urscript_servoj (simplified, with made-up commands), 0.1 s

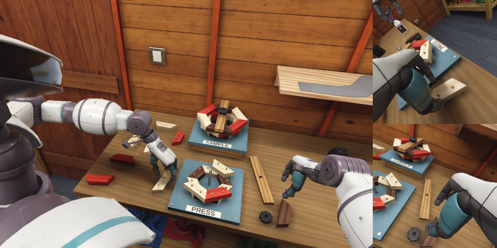R joints 89 72 -86 107 92 -46 12, 645 -313 181, -11 23 -97, 91 42 0, 32, tips 22 21 153, 22 94 155, 9 54 92. L joints 63 59 -73 121 81 -52 -23, 498 119 53, 0 0 -100, -20 98 0, 31, tips 21 -23 153, 21 -93 155, 9 -54 93. Torso joints 558. Base. Camera 3 -376 839, 63 49 -60, 62 -78 1
right: servoj([1.5487, 1.2559, -1.5077, 1.8675, 1.6112, -0.8011, 0.2084])
right: rq_move(186)
right: set_thumb([0.022, 0.021, 0.153])
right: set_index([0.022, 0.094, 0.155])
right: set_middle([0.009, 0.054, 0.092])
left: servoj([1.1079, 1.0219, -1.2713, 2.1061, 1.4199, -0.9106, -0.4087])
left: rq_move(190)
left: set_thumb([0.021, -0.023, 0.153])
left: set_index([0.021, -0.093, 0.155])
left: set_middle([0.009, -0.054, 0.093])
set_torso([0.558])
set_base([0.000, 0.000, 0.0000])

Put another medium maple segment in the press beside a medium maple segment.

right: rq_move(185)
right: set_index([0.021, 0.095, 0.155])
right: set_middle([0.009, 0.055, 0.092])
left: servoj([1.0847, 1.0241, -1.2802, 2.1126, 1.3774, -0.8903, -0.3860])
left: rq_move(193)
left: set_index([0.022, -0.092, 0.155])
left: set_middle([0.008, -0.054, 0.093])
